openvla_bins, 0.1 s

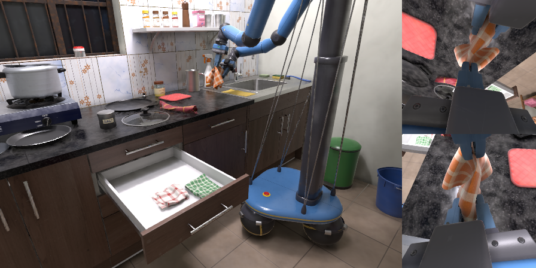R 140 -403 1621, -49 80 -34, -83 -31 47, 26. L 103 -457 1560, -23 94 24, 83 32 -46, 3. Base. Camera 1182, -4 -93 -37

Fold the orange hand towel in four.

128 128 128 128 128 128 64 128 128 128 128 128 128 11 128 128 128
